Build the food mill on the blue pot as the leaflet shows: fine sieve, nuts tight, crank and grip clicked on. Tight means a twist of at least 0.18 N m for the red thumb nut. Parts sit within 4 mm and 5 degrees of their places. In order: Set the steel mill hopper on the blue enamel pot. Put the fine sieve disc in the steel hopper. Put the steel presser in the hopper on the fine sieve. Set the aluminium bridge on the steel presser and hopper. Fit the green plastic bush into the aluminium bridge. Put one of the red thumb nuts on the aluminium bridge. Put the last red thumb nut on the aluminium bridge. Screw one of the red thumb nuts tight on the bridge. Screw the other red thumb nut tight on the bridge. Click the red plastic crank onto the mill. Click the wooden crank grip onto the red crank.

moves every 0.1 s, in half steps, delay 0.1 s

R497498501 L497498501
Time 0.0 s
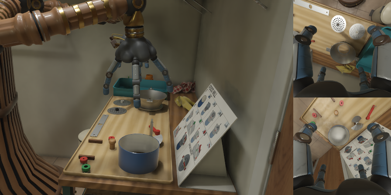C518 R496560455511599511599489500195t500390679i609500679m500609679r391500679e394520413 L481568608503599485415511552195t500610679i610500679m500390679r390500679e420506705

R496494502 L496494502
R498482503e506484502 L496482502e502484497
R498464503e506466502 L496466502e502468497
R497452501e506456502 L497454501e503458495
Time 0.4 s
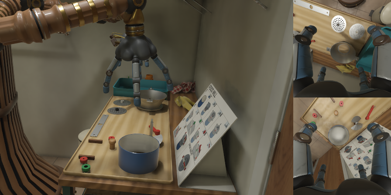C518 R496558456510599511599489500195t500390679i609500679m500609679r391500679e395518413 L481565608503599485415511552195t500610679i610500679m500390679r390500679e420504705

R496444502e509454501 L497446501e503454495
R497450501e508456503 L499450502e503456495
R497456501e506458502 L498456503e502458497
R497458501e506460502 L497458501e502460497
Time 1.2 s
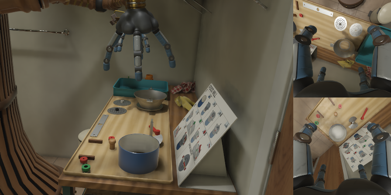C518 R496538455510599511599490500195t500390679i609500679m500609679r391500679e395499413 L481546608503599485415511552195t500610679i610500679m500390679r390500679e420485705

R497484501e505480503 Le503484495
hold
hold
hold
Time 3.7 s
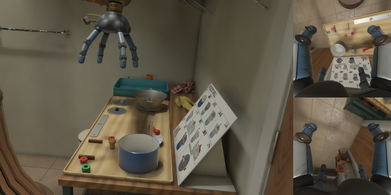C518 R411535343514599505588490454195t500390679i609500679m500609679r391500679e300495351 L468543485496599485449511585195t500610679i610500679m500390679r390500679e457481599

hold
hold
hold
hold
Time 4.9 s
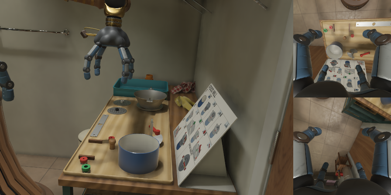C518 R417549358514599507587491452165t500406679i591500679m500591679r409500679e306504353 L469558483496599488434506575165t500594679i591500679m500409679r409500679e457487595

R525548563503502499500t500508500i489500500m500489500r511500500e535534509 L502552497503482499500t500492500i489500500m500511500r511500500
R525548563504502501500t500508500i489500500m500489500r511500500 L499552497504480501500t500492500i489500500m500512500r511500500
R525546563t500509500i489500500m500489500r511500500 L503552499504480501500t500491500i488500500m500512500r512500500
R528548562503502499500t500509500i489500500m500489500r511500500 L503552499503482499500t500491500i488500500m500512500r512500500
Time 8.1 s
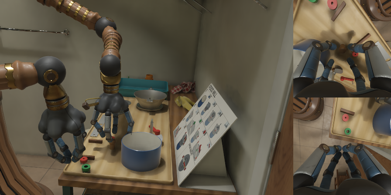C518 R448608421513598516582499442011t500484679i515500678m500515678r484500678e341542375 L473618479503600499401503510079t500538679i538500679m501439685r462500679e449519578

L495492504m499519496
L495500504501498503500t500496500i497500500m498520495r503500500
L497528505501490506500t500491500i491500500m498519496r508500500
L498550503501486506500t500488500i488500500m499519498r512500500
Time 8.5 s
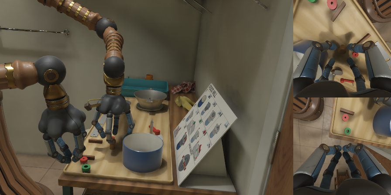C518 R447607421513598516582499442011t500484679i516500678m500515679r484500678e340541374 L473618479500600500400500510064t500537679i537500679m501453681r462500679e449519577

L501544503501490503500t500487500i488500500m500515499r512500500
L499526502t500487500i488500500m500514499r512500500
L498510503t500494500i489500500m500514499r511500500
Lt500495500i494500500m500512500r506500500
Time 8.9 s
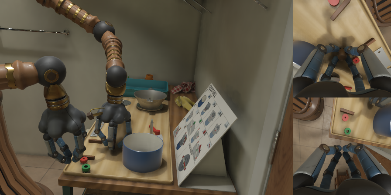C518 R448608421513598516582499442011t500484679i516500678m500515679r484500678e340541375 L473627480497600501400497502030t500521679i524500679m500472679r475500679e447523574

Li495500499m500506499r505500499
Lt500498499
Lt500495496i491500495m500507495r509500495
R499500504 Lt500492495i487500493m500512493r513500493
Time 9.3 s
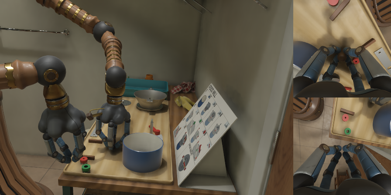C518 R447608421513598516582499442011t500484679i516500678m500515679r484500678e340541375 L472627480497600501400497503018t500518680i519500680m500480680r481500680e447523574

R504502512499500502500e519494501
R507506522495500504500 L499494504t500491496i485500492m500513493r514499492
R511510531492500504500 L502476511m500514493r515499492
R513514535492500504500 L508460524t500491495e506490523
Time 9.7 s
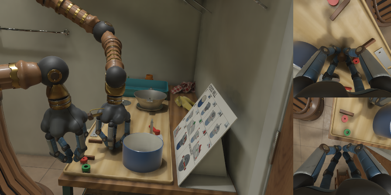C518 R448609424511598515582499442011t500484679i516500678m500515679r484500678e343541375 L473627480497600501400497503016t500517678i518500679m500481678r482500679e447523575

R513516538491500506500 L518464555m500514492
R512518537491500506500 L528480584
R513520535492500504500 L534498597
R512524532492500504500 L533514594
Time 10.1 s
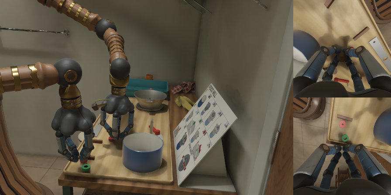C518 R452613431507599509582499442011t500484679i516500678m500515679r484500678e353541379 L477620491498600500400498503016t500516678i518500679m500481678r482500679e448520586

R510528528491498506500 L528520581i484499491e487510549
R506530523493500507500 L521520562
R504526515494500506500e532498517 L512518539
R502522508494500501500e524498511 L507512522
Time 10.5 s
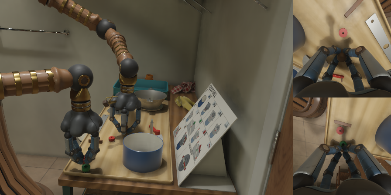C518 R454619437502600503582500443011t500484679i516500678m500515679r484500678e361543384 L483624508497600500400497503016t500516678i518500679m500481678r482500679e445520599

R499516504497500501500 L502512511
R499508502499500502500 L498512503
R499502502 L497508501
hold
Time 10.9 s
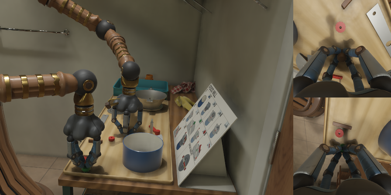C518 R454623438500600500582500443011t500484679i516500678m500515679r484500678e364543385 L484627511497600500400497503016t500516678i518500679m500481678r482500679e444521600

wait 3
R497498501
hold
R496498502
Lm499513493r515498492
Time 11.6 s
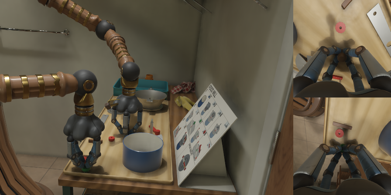C518 R454623438500600500582500443011t500484679i516500678m500515679r484500678e364543385 L484628511497600501400497503016t500516678i518500679m500481678r482500679e444522600

R497498501
hold
R499498502498502499500 Lt500494497i489500494m500509495r511499494
R501502503498510499500 Lt500498500i497500499m500503499r503500499
R499504504500516500500 Lt500501500i501500500m500499500r499500500
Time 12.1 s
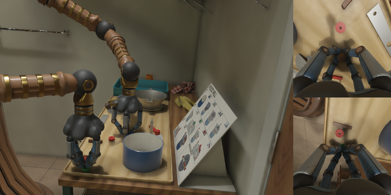C518 R454623438500600500581500441011t500484679i516500678m500515679r484500678e364543385 L484628511497600501400497503016t500516678i518500679m500480678r482500679e444522600

R498506503500512500500 Lt500501500i501500500m500499500r499500500
R499508502 Lt500502499i502500499m500498499r498500499
R499508502 Lt500502500i502500500m500498500r498500500
R498506503 Lt500507500i507500500m500493500r493500500
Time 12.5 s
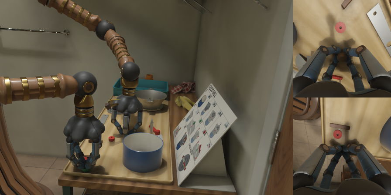C518 R454624438500600500577500436010t500484679i515499678m500514678r484500678e363545387 L484628511497600501400497503020t500519678i520500679m500479678r480500679e444522600

R501506506i501501501m500502501 Lt500512500i512500500m500488500r489500500
R504506508500500500500 L498494499t500516500i516500500m500484500r485500500
R508504510i502502502m501503502 L500476500t500515500i514500500m500486500r486500500
R512504511m502504502 L499454504500498500500m500492500
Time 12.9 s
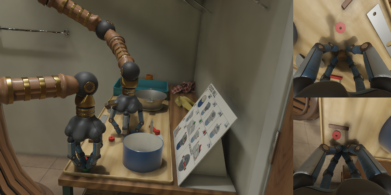C518 R455625439501600500577499436009t500484679i514499677m499514677r483500679e364545387 L484627511497600501400497503047t500533678i533500679m500466678r468500678e444522600

R514504512i504502503m502504503r501500500 L502430518497494498500i505500500m500497500
R514504514m502505503 L508420534493488496500m500499501
R516504516i505502503m502505503r502500500 L515432563491482492500e480482583
R518506517i506501503 L520452588489478491500e463494598
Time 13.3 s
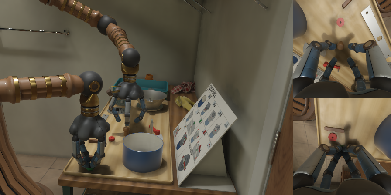C518 R459624441500600500577500436010t500484679i513500678m499514678r483500679e368544389 L486612516501600497400501496060t500540678i540500679m500460679r461500679e445515608

R519506515m502506503r502499499 L523464599487478491500e453498603
R517506514m503506503 L524470600487478491500e447498597
R517506514i507501503r502499499 L525476599487476491500e442502591
R516506513m502507503 L525478599487476491500e436504585
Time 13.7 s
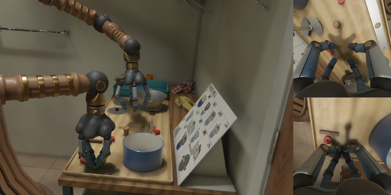C518 R463624444500600499577499436010t500484679i514500678m500514678r484500679e372544392 L492605537509599488403507479060t500540678i540500679m500460679r461500679e435514631

R514506512i507500503m502507503r502500499 L525478599487478491500e433504578
R512506511i507500503 L525480599484478492500e431506571
R509506508r502500499 L524482600483478493500e428508565
R506506506i508500504m501507504 L524484600484478492500e429510556
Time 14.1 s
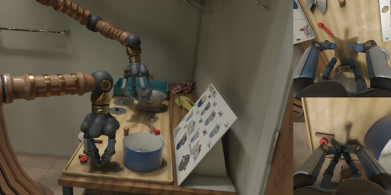C518 R466624446500600499577499436011t500484679i515501678m501515678r484500679e376543394 L498600559518596479408509461060t500540678i540500679m500460679r461500679e420515649

R501504503 L525486599484478492500e430512547
R496502499i507499503 L525488599483478493500e433514539
R493500496i506499503m500506503 L524490600482478495500e437514533
R493496496r499500500 L524492600482478495500e442516526
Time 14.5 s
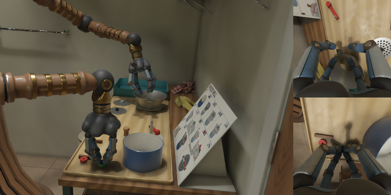C518 R467624447501600500577499436013t500484679i518501680m502517680r485500678e377543394 L504597581527592471417507445060t500540678i540500679m500460679r461500679e403517661

R495492497i501499500m499502500 L525494599482478495500e446518519
R497492498i497500499m499499499 L523498595482480495500e453520512
Ri495500498m499495498 L519504583484484494500e465520506
Ri495500498m499496498 L514510565488486497500e477520499
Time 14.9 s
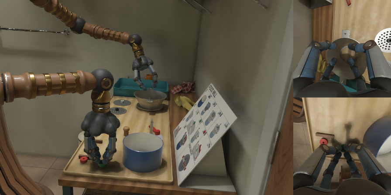C518 R466623446500600500577499436016t500484679i520500681m501520681r485500678e376543394 L510597602535586463426501432060t500540678i540500679m500460679r461500679e390521667

Rm499496498 L508514539492490497500
L503512517497494498500
L499506504
hold
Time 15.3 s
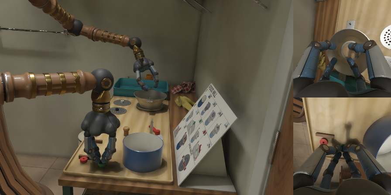C518 R466623446500600500577499436012t500484679i516500679m500516679r484500678e376543394 L512600610539583460431498428060t500540678i540500679m500460679r461500679e386524666

L496498499500500500500
hold
L498498499
hold
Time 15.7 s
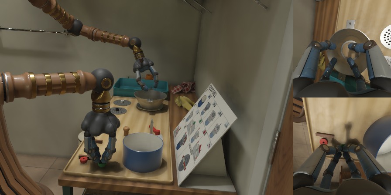C518 R466623446500600500577499436012t500484679i516500679m500516679r484500678e376543394 L512600610539583460431498428060t500540678i540500679m500460679r461500679e385524666

hold
R497498498 L496496495
L496494495
R497500498
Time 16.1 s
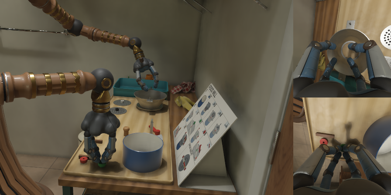C518 R466623446500600500577499436012t500484679i516500679m500516679r484500678e376543394 L512600610539583460431498428060t500540678i540500679m500460679r461500679e386524666

L497496498
hold
hold
Lt500506500i497500500m500497499r503500500
Lt500510503m500493502
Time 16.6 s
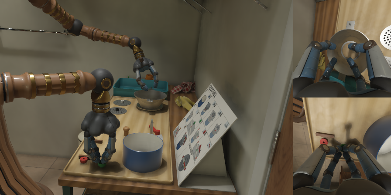C518 R466623446500600500577499436012t500484679i516500679m500516679r484500678e376543394 L512599609539583460431498428060t500540678i540500679m500460679r461500679e385524666

Lt500510503
Lt500510502i497500501m500493502r503500501
Lt500510501m500493501
Lt500510501i497500500m500493501r503500500
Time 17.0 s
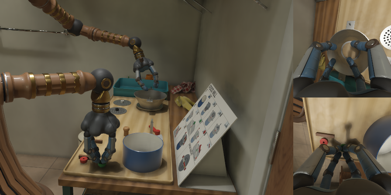C518 R466623446500600500577499436012t500484679i516500679m500516679r484500678e376543394 L512599609539583460431498428081t500553681i536500679m500452681r464500679e385524666

Lt500510501i497500500m500493501r503500500
Lt500510500i497500500m500493501r503500500
Lt500510500i497500500m500493501r503500500
Lt500510500i497500500m500493501r503500500
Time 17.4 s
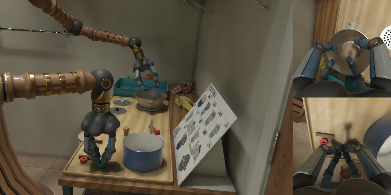C518 R466623446500600500577499436012t500484679i516500679m500516679r484500678e376543394 L512599609539583460431498428102t500566682i533500680m500444682r467500679e385524666

Lt500510500i497500500m500493501r503500500
Lt500510499i497500500m500493500r503500500
Rt500497500i503500500m500503500r497500501 Lt500510499i497500500m500493500r503500500
Rt500491500i508500500m500508500r491500501 Lt500510499i497500500m500493500r503500500
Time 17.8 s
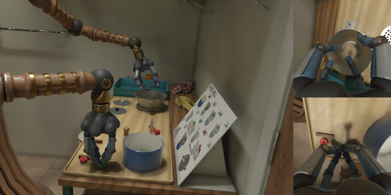C518 R466623446500600500577499436012t500484679i516500679m500516679r484500678e376543394 L512599609539583460431498428123t500578682i530500680m500436683r471500679e385524666

Rt500486500i514500500m500514500r486500500 Lt500510499i497500500m500493500r503500500
Rt500484500i517500500m500517500r483500500 Lt500510498i497500500m500493500r503500500
Rt500486500i515500500m500515500r485500500 Lt500510498i497500500m500493500r503500500
Lt500510498i497500500m500493500r503500500
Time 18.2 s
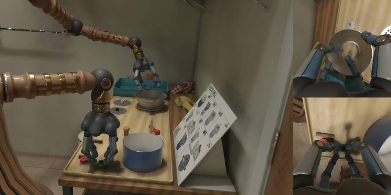C518 R466623446500600500577499436042t500468679i530500679m500530678r470500679e376543394 L512599609539583460431498428143t500591680i527500680m500428683r474500679e385524666

Lt500510498i497500500m500493500r503500500
Rt500499500 Lt500510497i497500500m500493499r503500500
Lt500510497i497500500m500493499r503500500
Lt500510497i497500500m500493499r503500500
